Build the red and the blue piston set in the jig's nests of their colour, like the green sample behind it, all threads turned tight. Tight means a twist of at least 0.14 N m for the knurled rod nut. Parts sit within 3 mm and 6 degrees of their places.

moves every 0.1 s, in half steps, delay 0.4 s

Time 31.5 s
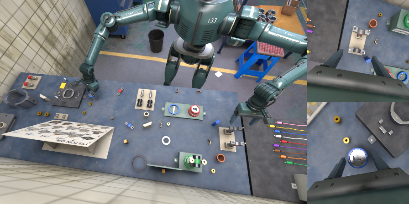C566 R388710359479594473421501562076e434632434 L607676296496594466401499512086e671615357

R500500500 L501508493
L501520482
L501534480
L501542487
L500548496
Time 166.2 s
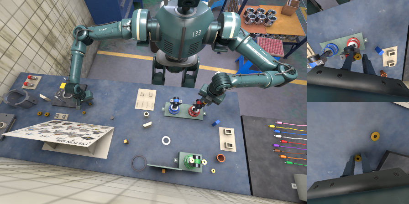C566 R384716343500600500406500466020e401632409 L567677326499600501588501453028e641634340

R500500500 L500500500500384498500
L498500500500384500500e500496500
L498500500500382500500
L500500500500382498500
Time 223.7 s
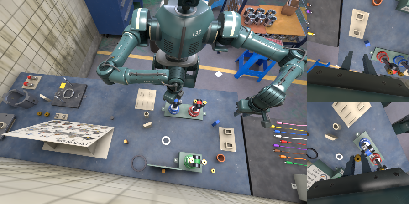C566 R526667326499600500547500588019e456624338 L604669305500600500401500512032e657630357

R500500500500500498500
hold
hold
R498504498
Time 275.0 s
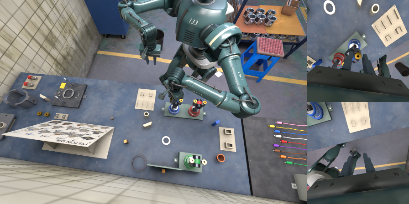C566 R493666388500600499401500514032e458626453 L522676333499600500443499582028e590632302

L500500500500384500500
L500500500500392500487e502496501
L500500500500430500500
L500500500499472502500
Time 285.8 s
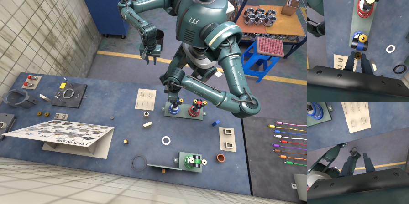C566 R493666388500600499401500514032e458626453 L522677333499600500484500401024e591633302

L500500500500410500500
L500500500500388500500
L500500500500384500500
L500500500500384500500e500496500
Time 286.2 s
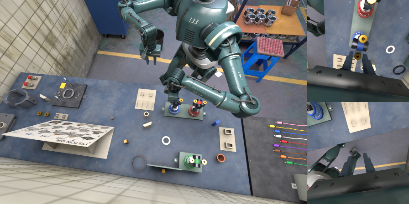C566 R493666388500600499401500514032e458626453 L522677333499600500489500401028e591633302

L500500500500384500500
L500500500498382499500
L500500500500382500500
L500500500500384500500
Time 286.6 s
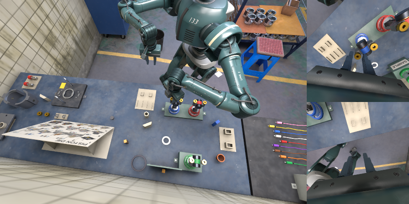C566 R493666388500600499401500514032e458626453 L522677333499600501564501423028e591633302

L501500498500384500500e500494500
L500500500500384500500
L500500500500382500500
L500500500500382500500
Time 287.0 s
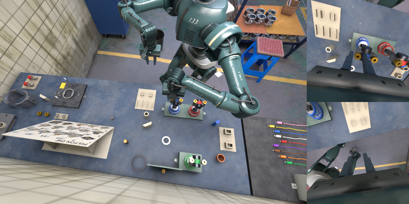C566 R493666388500600499401500514032e458626453 L522677333499600500600501497028e591633302

L500500500500384500500
L500500500500384500500
L500500500500384500500
L500500500500384500500e500496500
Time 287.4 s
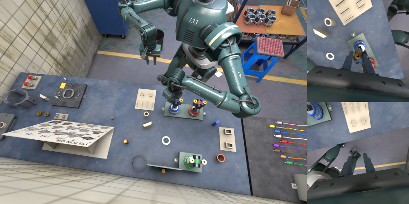C566 R493666388500600499401500514032e458626453 L522677333499600500561500580028e591633302

L500500500500384500500
L500500500500382500500
L500500500500382500500
L500500500500384500500
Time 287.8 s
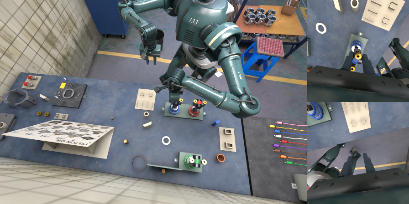C566 R493666388500600499401500514032e458626453 L522677333499600500492500600028e591633302

L500500500500384500500
L500500500500382500500e500496500
L500500500500382500500
L500500500500384500500
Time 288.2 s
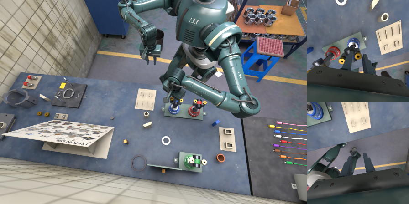C566 R493666388500600499401500514032e458626453 L522677333499600500420499560028e591633302

L500500500500392500488
L500500500500430500500
L500500500500472500500
hold
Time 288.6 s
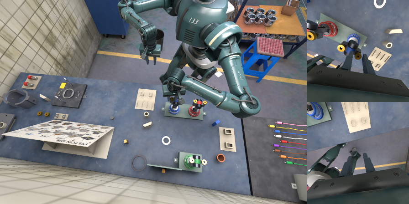C566 R493666388500600499401500514032e458626453 L522677333499600500402499479028e591633302

L500500500500508500500
L500500500500548500496
L500500500500590500500
L500500500500612500500e498492499
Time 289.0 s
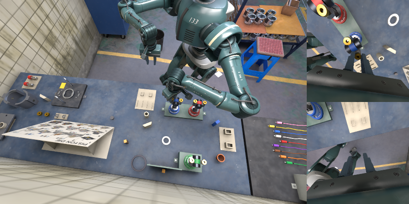C566 R493666388500600499401500514032e458626453 L522677333499600500419500441019e591633302

L500500500500616500500
L500500500500616500500
L500502500500618500500
L500502500500618500500
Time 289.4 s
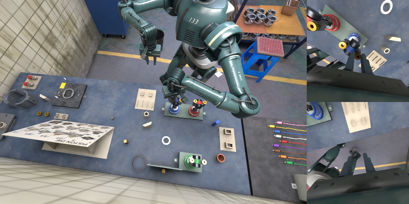C566 R493666388500600499401500514032e458626453 L522677333499600500402499480019e591633302

L500502500501616498500
L500502500501616498500
L502502501500618500500
L502502501500618500500
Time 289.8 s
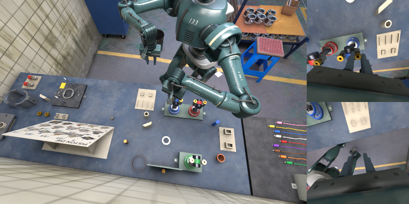C566 R493666388500600499401500514032e458626453 L522677333499600500427499569019e591633302

L502502501500618500500e502496501
L500502500501616498500
L501502498500616500500
L501502498500616500500
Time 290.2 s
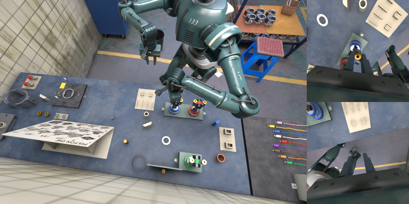C566 R493666388500600499401500514032e458626453 L522677333499600500493500600019e591633302

L501502498500618500500
L500502500500618500500
L500502500500616500500e498492499
L501502498500616500500
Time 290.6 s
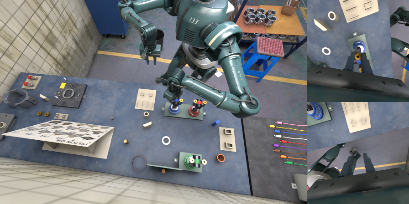C566 R493666388500600499401500514032e458626453 L522677333499600500570501572019e591633302

L501502498500616500500
L501502498500618500500
L500502500498618499500
L500502500498616499500
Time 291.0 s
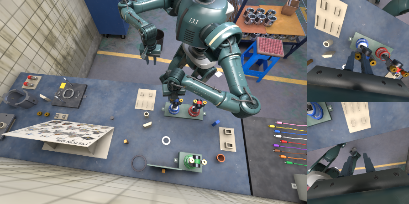C566 R493667388500600499401500514032e458627453 L522677333499600501599501485019e591632302

L500502500500616500500
L501502498500618500500
L501502498500610500500
L500502500500570500500
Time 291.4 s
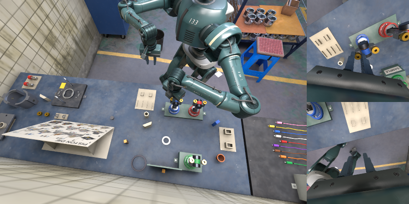C566 R493666388500600499401500514032e458626453 L522677333499600500563501422019e591633302

hold
L500502500500504500500
hold
L500502500500500500510
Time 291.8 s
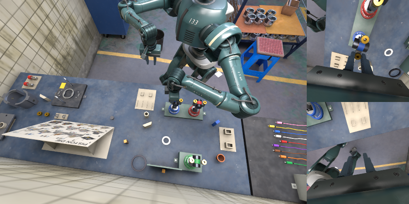C566 R493666388500600499401500514032e458626453 L522677333499600500489500401019e591633302

L500502500500500500509
hold
hold
L500498500500492500500
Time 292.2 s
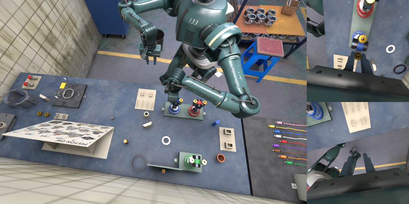C566 R493666388500600499401500514032e458626453 L522677333499600500484500401019e591633302

L498498499500452500500e500494500
L498498499500410500500
L500500500500388500500
L500502500500384500500
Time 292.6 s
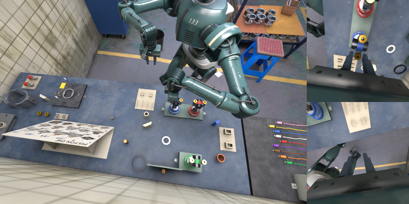C566 R493666388500600499401500514032e458626453 L522677333499600500485500401028e591633302

L500500500500384500500
L500500500500384500500
L500500500500382500500e498492499
L500500500500382500500
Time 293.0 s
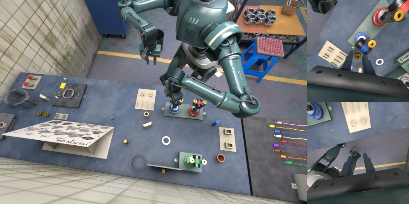C566 R493666388500600499401500514032e458626453 L522677333499600500546501411028e591633302

L500498500500384500500
L500498500500384500500
L500500500500384500500
L500500500500384500500
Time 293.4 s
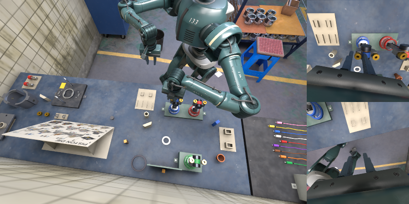C566 R493667388500600499401500514032e458626453 L522677333499600500599501486028e591632302

L500500500500382500500
L500500500500382500500
L500500500500384500500
L500500500500384500500e500494500
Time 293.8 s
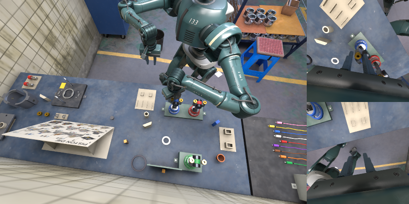C566 R493666388500600499401500514032e458626453 L522677333499600500583501556028e591633302

L500500500500384500500
L500500500500382500500
L500500500500382500500
L500500500500384500500
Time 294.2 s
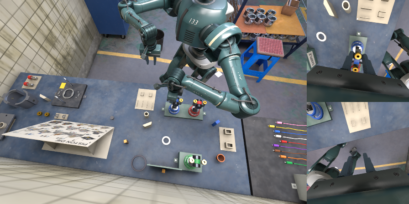C566 R493666388500600499401500514032e458626453 L522677333499600500502500600028e591633302

L500500500500384500500
L500500500500384500500
L500500500500382500500e503496499
L500500500500382500500
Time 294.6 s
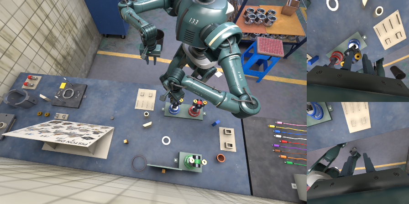C566 R493666388500600499401500514032e458626453 L522677333499600500434499575028e591633302

L500500500500384500500
L500500500500392500472
L500500500500430500500
L500500500500472500500
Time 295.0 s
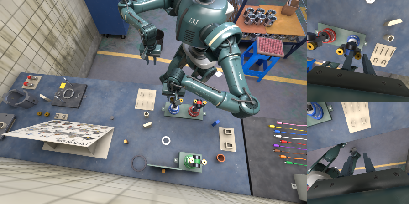C566 R493666388500600499401500514032e458626453 L522677333499600500401499490028e591633302

hold
hold
hold
L500500500500544500500
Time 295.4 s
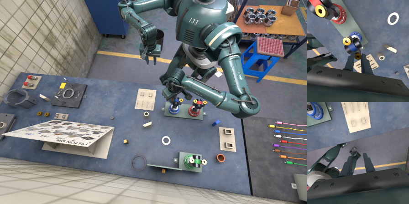C566 R493666388500600499401500514032e458626453 L522677333499600501419500442019e591633302

L500500500500588500500
L500500500500608500500
L500500500500608500500e503496499
L500500500500608500500
L500500500500608500500
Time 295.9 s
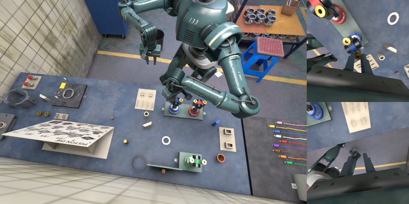C566 R493666388500600499401500514032e458626453 L522677333499600501413500451019e591633302

L500500500500608500500
L500500500500610500500
L500500500500610500500
L500500500500608500500e500496500
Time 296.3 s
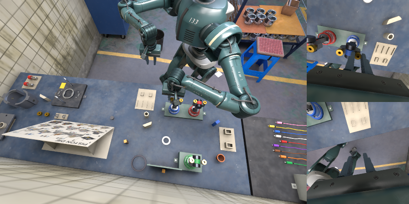C566 R493666388500600499401500514032e458626453 L522677333499600500404499526019e591633302

L500500500500608500500
L500500500500608500500
L500500500500608500500
L500500500500610500500
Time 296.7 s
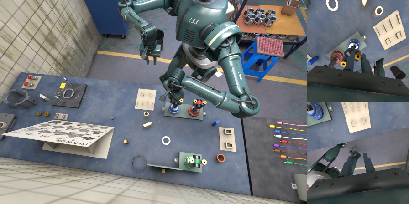C566 R493666388500600499401500514032e458626453 L522677333499600500451499587019e591633302

L500500500500610500500
L501500498500608500500
L501500498498608499500e498492499
L500500500498608499500
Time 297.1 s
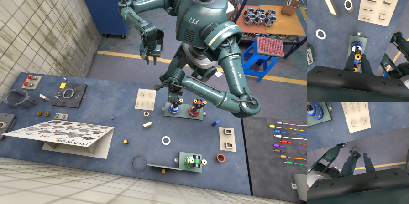C566 R493666388500600499401500514032e458626453 L522677333499600500536500593019e591633302

L500500500500608500500
L500500500500608500500
L500500500500610500500
L500500500500466500500
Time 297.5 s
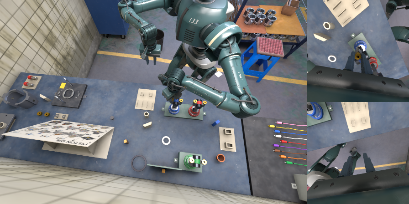C566 R493666388500600499401500514032e458626453 L522677333499600500587501549019e591633302

hold
hold
hold
hold
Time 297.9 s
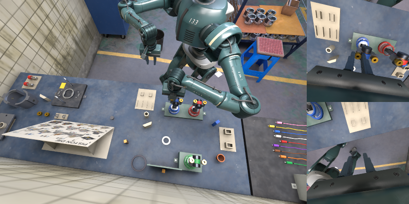C566 R493666388500600499401500514032e458626453 L522677333499600500597501474020e591633302

L500500500500508500500
L500500500500520500500
L500500500500526500500
L500500500500524500500
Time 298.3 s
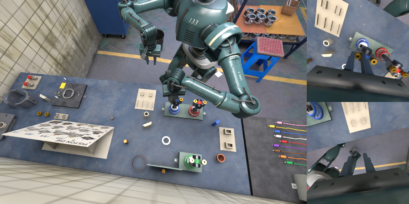C566 R493666388500600499401500514032e458626453 L522677333499600500600501508019e591633302

L500500500500516500500
hold
hold
L500500500500492500500
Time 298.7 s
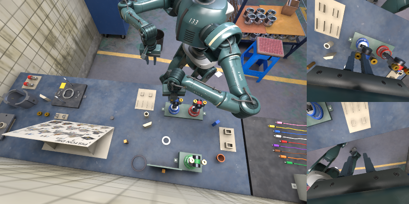C566 R493666388500600499401500514032e458626453 L522677333499600500600501497019e591633302

L500500500500484500513
L500500500500486500500
hold
hold
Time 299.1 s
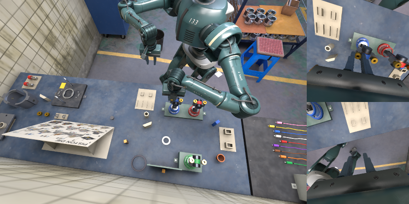C566 R493666388500600499401500514032e458626453 L522677333499600501600501491019e591633302

L500496500
L500478500
L498456499500498500540
L489430495500486500540
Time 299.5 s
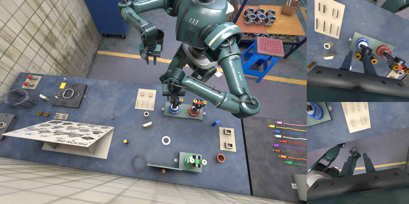C566 R493666388500600499401500514032e458626453 L522677333499600500600501499032e591633302

L481412488500474500540e466474496
L470398480500462500500e455462495
L462396474500456500500e454448501
L465416476500466500500e465444502
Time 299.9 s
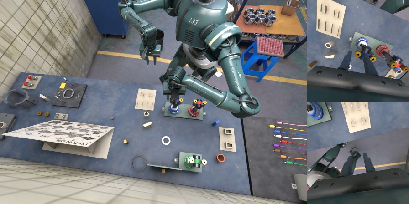C566 R493666388500600499401500514032e458626453 L522671332499600500600501500045e589631302

L475444483500480500500e476460503
L488472489500492500500e487480503
hold
L498500499500500500500
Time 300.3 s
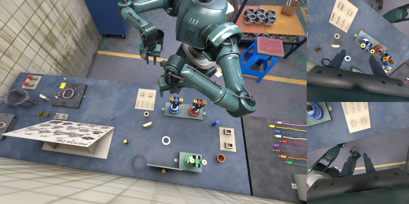C566 R493666388500600499401500514032e458626453 L515650328498600500596501527080e580621302

hold
hold
hold
hold
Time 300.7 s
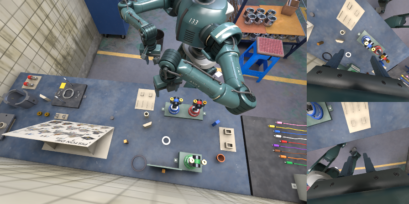C566 R493666388500600499401500514032e458626453 L513644326499600500595501533081e579619302

hold
hold
hold
hold
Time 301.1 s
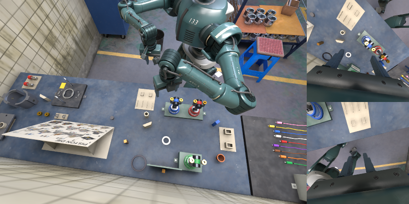C566 R493666388500600499401500514032e458626453 L513644326499600501595501533081e578619302

hold
hold
hold
hold
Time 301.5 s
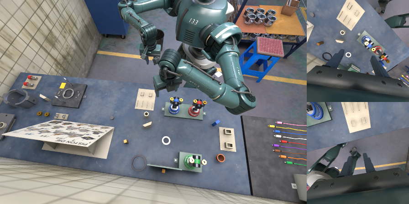C566 R493666388500600499401500514032e458626453 L513644326499600500595501533081e578619302

hold
hold
hold
hold
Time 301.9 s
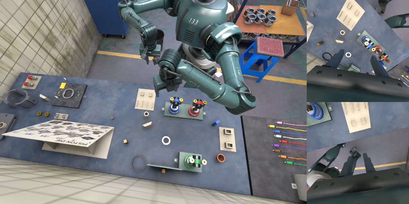C566 R493666388500600499401500514032e458626453 L513644326499600500595501533081e578619302

done
